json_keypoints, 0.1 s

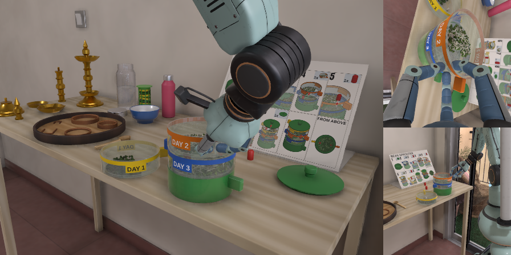R 369 -264 135, 60 43 -67, 78 -50 38, 13, tips 0 -13 145, 15 8 146, -12 5 144. Base. Camera -176 -416 341, 90 33 -30, 35 -94 2
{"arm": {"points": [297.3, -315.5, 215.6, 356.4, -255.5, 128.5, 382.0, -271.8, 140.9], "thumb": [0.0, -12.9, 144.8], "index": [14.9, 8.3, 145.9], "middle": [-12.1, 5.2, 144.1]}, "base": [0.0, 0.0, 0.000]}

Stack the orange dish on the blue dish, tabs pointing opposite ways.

{"arm": {"points": [297.1, -315.5, 209.4, 361.4, -258.7, 125.0, 377.0, -268.6, 132.5], "thumb": [0.0, -12.9, 144.4], "index": [9.3, 6.0, 143.4], "middle": [-9.8, 5.7, 143.9]}, "base": [-0.2, -0.1, 0.000]}
